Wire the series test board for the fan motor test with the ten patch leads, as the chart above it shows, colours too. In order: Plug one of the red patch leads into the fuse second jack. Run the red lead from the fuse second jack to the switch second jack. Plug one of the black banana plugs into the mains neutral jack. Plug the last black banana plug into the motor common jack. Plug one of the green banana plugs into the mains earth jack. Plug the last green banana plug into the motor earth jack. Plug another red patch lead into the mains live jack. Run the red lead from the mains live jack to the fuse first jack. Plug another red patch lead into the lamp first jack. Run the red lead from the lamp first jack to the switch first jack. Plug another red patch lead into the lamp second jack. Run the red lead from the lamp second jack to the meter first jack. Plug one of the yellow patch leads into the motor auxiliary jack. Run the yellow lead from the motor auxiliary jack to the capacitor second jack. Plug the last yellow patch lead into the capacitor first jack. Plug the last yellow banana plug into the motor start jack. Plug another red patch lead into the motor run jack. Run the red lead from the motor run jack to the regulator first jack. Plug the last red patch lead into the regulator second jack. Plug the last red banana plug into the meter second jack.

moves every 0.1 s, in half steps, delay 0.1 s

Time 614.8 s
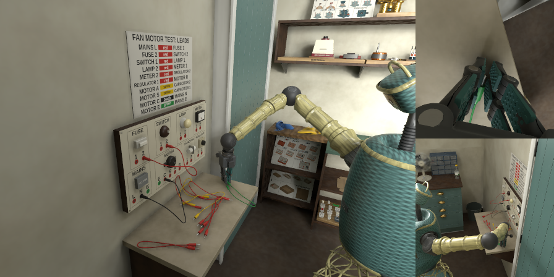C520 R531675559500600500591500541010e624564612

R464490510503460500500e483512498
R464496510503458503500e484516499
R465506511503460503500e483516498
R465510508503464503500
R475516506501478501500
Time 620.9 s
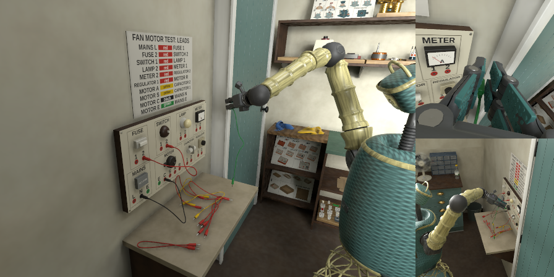C520 R530563550457535583589500545010e651505563

R524500457503514500500
R528502444500514500500e486484451
R526500431500514500500e481486447
R519500424500514500500e474486434
R500502418500514500500e461490425
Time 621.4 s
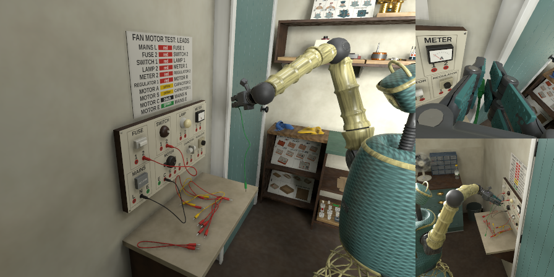C520 R536560538467534588594500535010e649500551

R485502414500514500500e449496419
R476502417500514500500e445500421
R474502423500512500500e448504424
R475500430500512500500e454508429
R480500437500512500500
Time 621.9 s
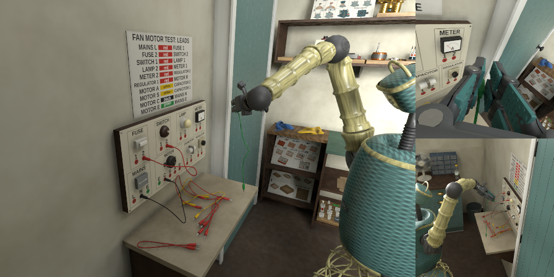C520 R533560516478534592597500523010e636499530

R486500451500514500500e477502429
R492500465500512500500e494498425
R497500480500506500500e501498452
hold
hold
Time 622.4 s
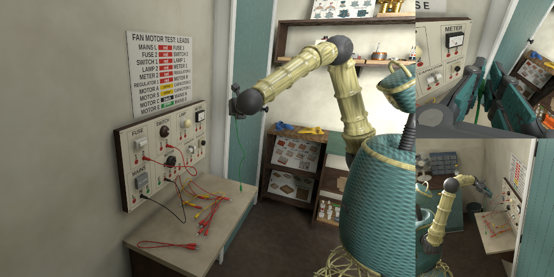C520 R529560504488534593599500513010e631500513

hold
hold
R501498496
hold
hold
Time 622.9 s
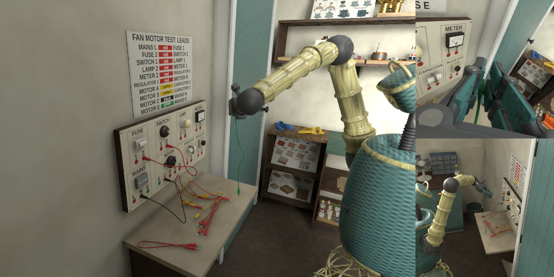C520 R529560504488534593599500513010e631500512

hold
hold
hold
hold
hold
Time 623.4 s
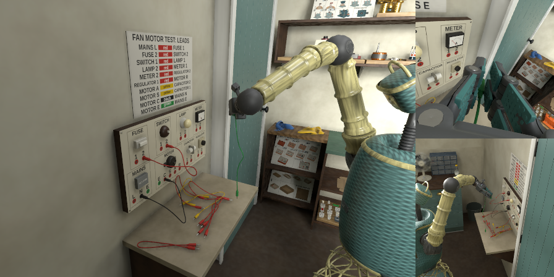C520 R529560504488534593599500513010e631500512

hold
hold
hold
hold
hold
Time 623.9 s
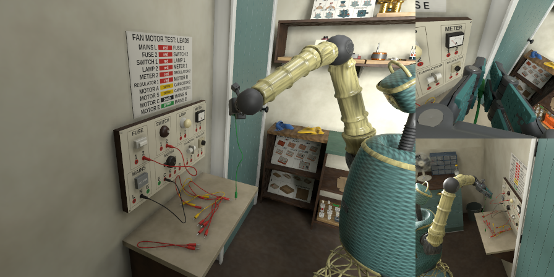C520 R529560504488534593599500513010e631500512

hold
hold
hold
hold
hold
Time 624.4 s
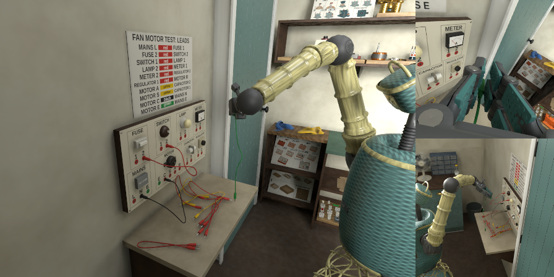C520 R529560504488534593599500513010e631500512

hold
hold
hold
hold
hold
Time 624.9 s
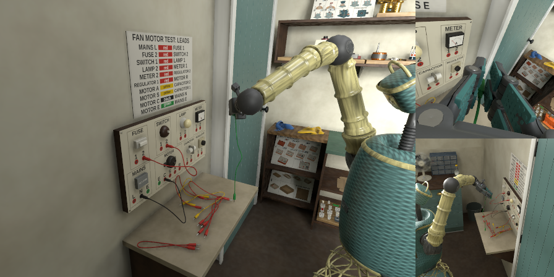C520 R529560504488534593599500513010e631500512

hold
hold
hold
hold
hold
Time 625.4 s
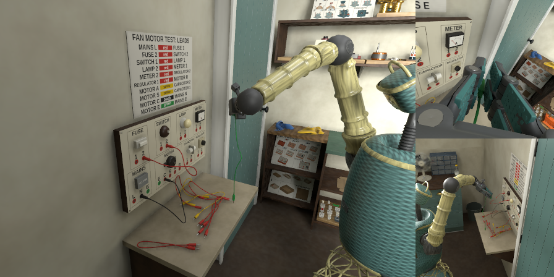C520 R529560504488534593599500513010e631500512

hold
hold
hold
hold
hold
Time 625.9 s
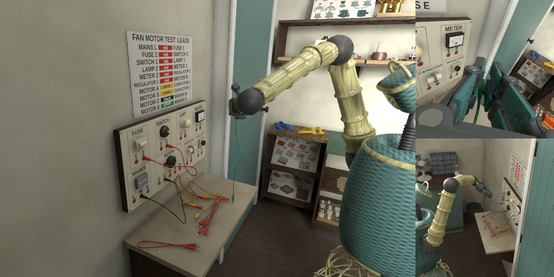C520 R529560504488534593599500513010e631500512

hold
hold
hold
hold
hold
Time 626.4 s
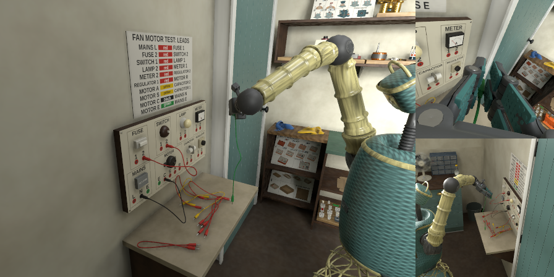C520 R529560504488534593599500513010e631500512

hold
hold
hold
hold
hold
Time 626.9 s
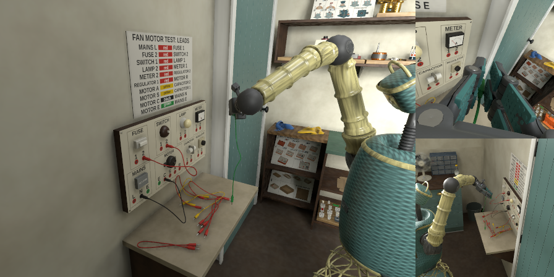C520 R529560504488534593599500513010e631500512

hold
hold
hold
hold
hold
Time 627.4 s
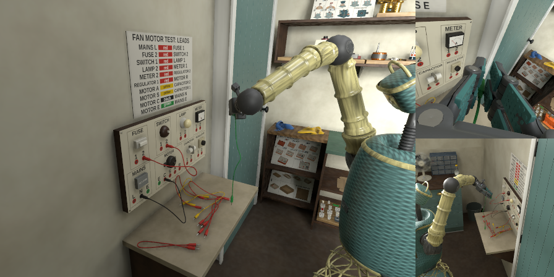C520 R529560504488534593599500513010e631500512

hold
hold
R500498500
Re504508498
R501498499e507518498
Re508524500
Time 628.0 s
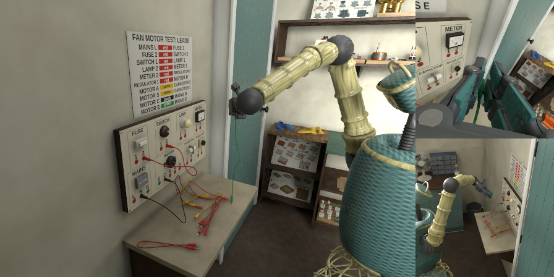C520 R529560504488534593599500513010e631501512

R500496500e511528500
R500498500e511532500
Re510532498
Re510530498
Re507526498
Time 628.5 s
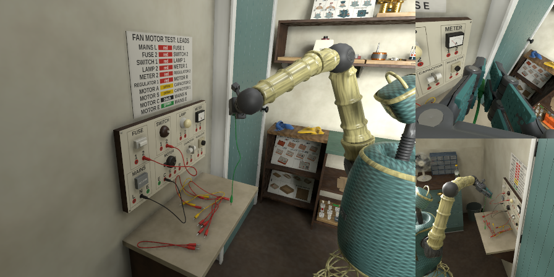C520 R529560504488534593599500513010e634508512

Re504522498
R500502500
R501502499
R501500499
hold
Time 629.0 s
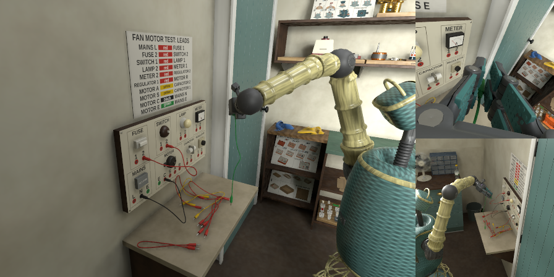C520 R529560504488534593599500513010e635513512

hold
R499532499
R496564493e479512496
R488586472501494501500e470518488
R483594448500486500500e465518478
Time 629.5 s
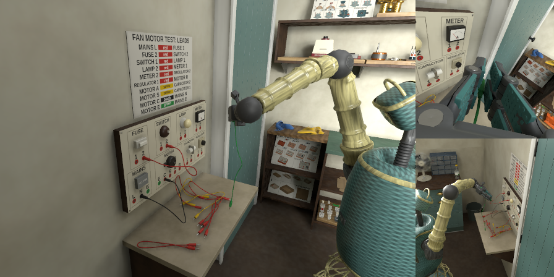C520 R529569503487534593599500513010e633514512

R481588427500478500500e465516467
R478582413500472500500e466516463
R473576409500468500500e468518461
R470576409501468501500e468520459
R466576410501466501500e466524457
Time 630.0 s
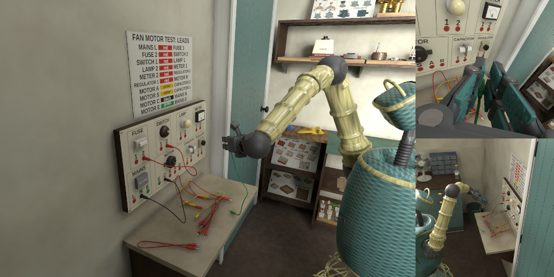C520 R523590484469532589594500533010e623519502

R463578413504464501500e465526459
R459578418506462503500e463528460
R455580422504460504500e446538482
R451580426504460504500e432546499
R443582435504460504500e437546491
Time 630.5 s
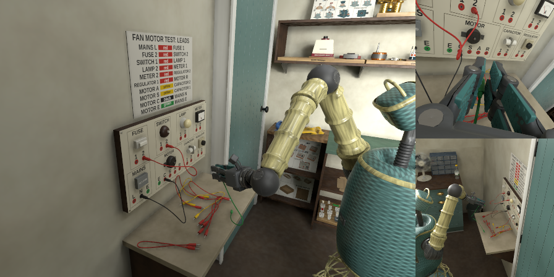C520 R511614458438527574577500564010e612527491

R432578447504462507500e448544479
R420572460504464507500e449548482
R403560489503472506500e448548497
R393546515502478504500e448546511
R388526534502484504500e453542524
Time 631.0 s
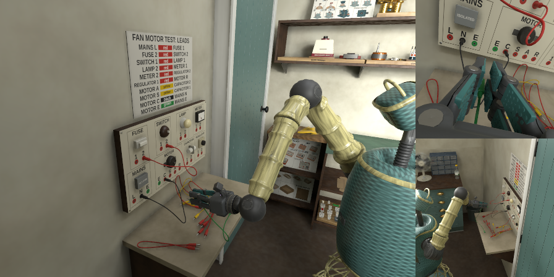C520 R490633449418521554555500583010e596540487

R390512544501490501500e457538531
R390504553501494501500e459538535
R393498558e461538535
R412496549e470532529
R436494536e478524520
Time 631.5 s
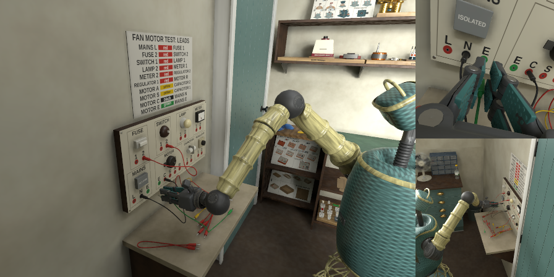C520 R463636460415519549550500587010e584552494

R465494522
hold
hold
hold
hold
hold
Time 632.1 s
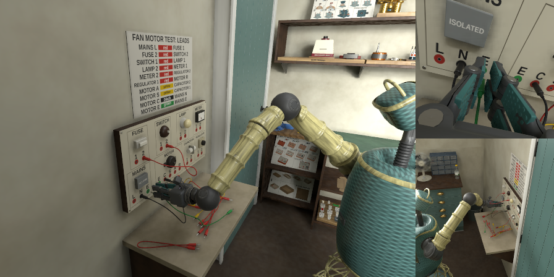C520 R454636465415519549549500587010e581555497

R499500501
hold
R500500503
hold
R500498500
hold
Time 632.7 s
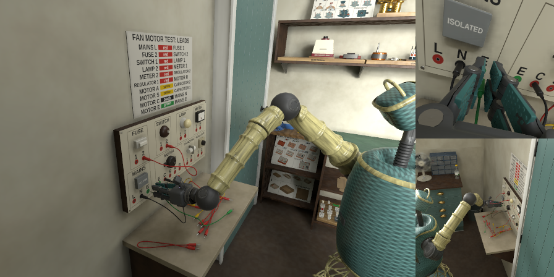C520 R454636466415519549550500587010e581555497

R497500500
R494498500502496504500
R490496502
R489498503
R487498505500498500500
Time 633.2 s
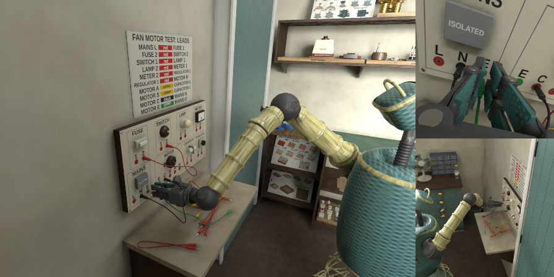C520 R453635466414517547548500588010e581555497

R489500506
R492498506
R494498503
hold
hold
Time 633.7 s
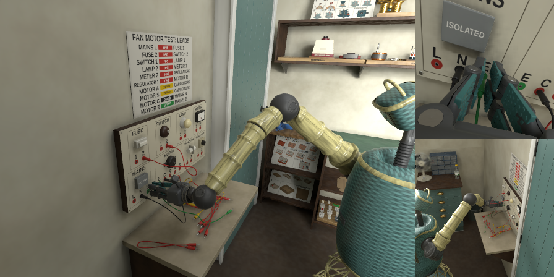C520 R451636467413517547547500588010e580556497

hold
R496500502508500515500e492514482
R494500503514500526500
R492500503512500522500
R490496505
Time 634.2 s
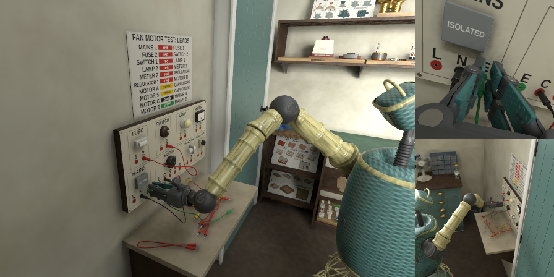C520 R450636467412510547547500588010e579558494

R486496509
R481496512
R478498512
R478500512
R479500511e489512509
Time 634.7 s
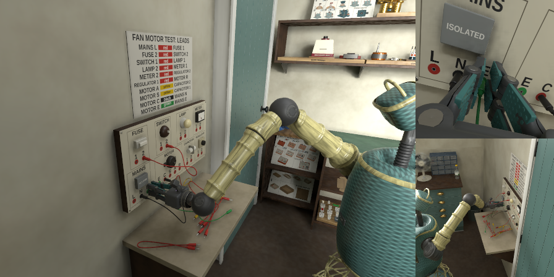C520 R448636468412504548548500588011e578560492

R476500513
R475500515
R478500512
R489500506
R499500501502500504513
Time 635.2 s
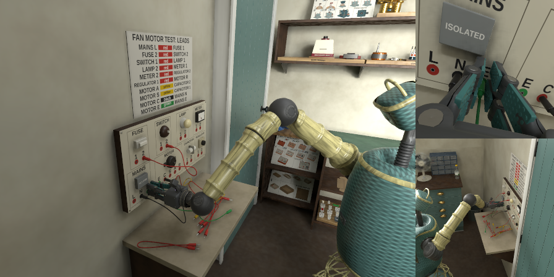C520 R448636468412504548548500588010e578560493

R500500500
hold
hold
R501498499
hold
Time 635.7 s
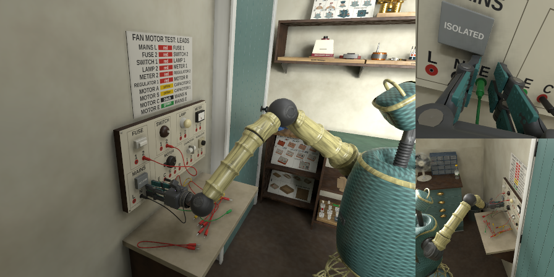C520 R448636469412503548548500588024e578560493

hold
hold
hold
R521500489
R546500477e517480494
R567496464e513480512
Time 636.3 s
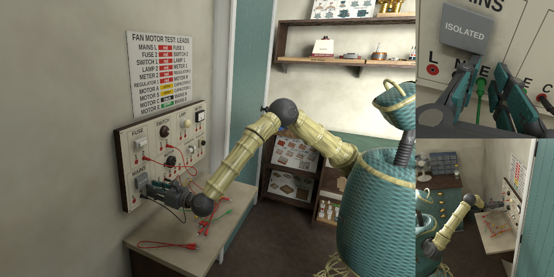C520 R448636468412502548548500588024e579559492

R579494459e511480521
R593496453e520472502
R606496443e531466479
R613494441497502497500e537464472
R612496449494508492500e538464478
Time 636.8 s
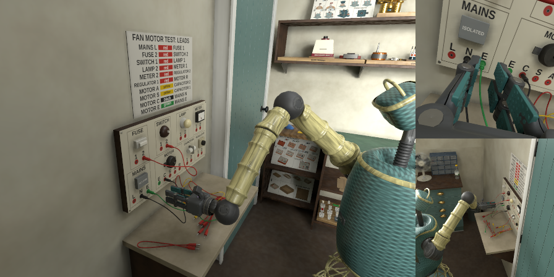C520 R473635455412503547547500588024e584552492

R611498464485520475500e528466502
R611500481475536463503e518474528
R600512517466558460500e495498537
R582528550464576463500e473524540
R569538567462588473500e459538544
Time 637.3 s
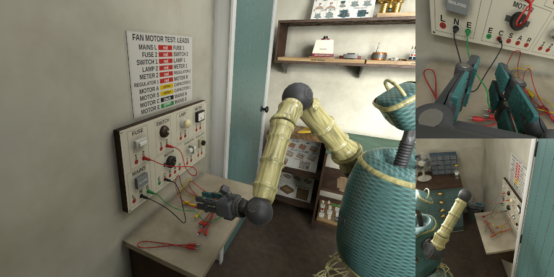C520 R500635447425527560563501578027e590545495

R563540573465592481503
R550534561473576488500e484516523
R535524544481556493500e507492498
R519510521490532496500e511488491
R506502505
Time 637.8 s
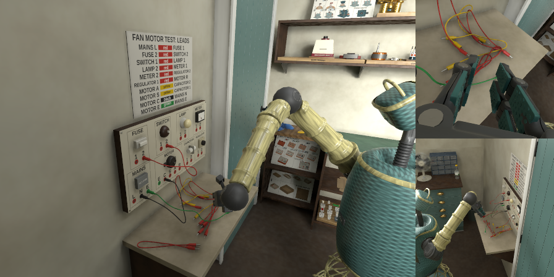C520 R518645465490560579599501512030e585549502

hold
hold
R508516515507510501503
R514536532516522501508
R520556546523532499500
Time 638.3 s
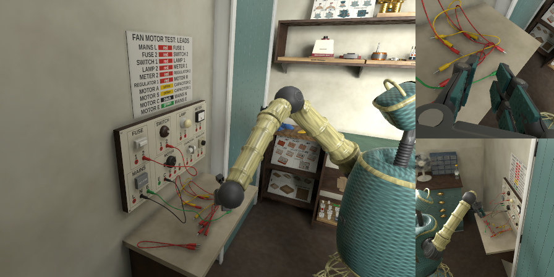C520 R518645466495561579600500506030e585550501

R524564553528538496500e462554473
R524568556530536495500e457562476
R521568553530530495500e460562479
R518554542524522495500e468554484
R512540531517514494503
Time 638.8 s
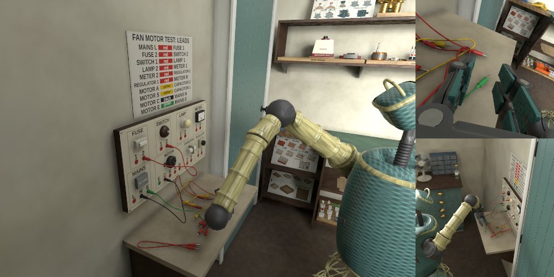C520 R525663481525538589596500473038e576563494

R506520517508506497500
R502506504503502500500
hold
hold
hold
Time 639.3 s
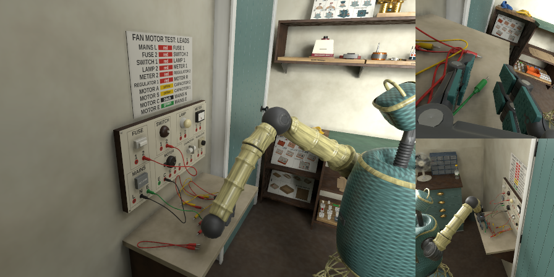C520 R527669485532530590594500467041e573569492

hold
R503508508500500500496
R506518517500500500493
R508522521
R505520518
R503514511
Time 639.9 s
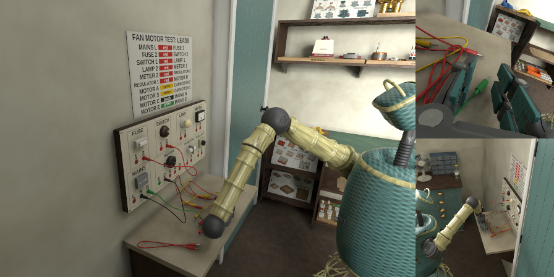C520 R528672488532530590594500467034e572570494

R502510504
hold
hold
R500502500500500500466
hold
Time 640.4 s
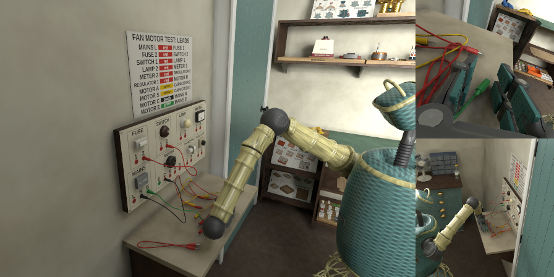C520 R528674489532530590594500467034e571570494

hold
hold
R499502499
hold
hold
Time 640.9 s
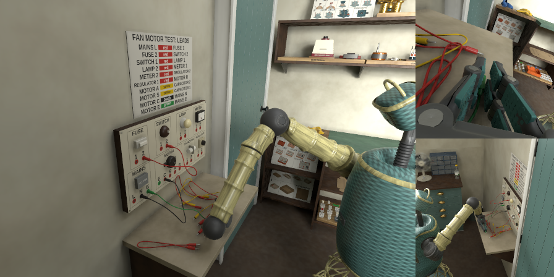C520 R528674489532530590594500467010e571571494

R499472499490494505500e515468525
R496440496480484506500e534434543
R494410489475470504500e554410548
R488396481474454498500e567404549
R476394467483434489500e570410539
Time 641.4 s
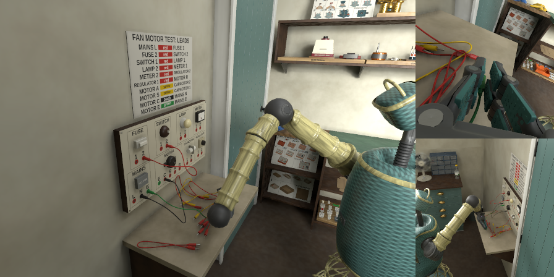C520 R527666489523539589597500475010e578559501

R466402457494420480500e564424525
R454422443511414474500e548446501
R443444432525414471500e532468483
R430466426537416469500e517486461
R420480427546420472500e508496453
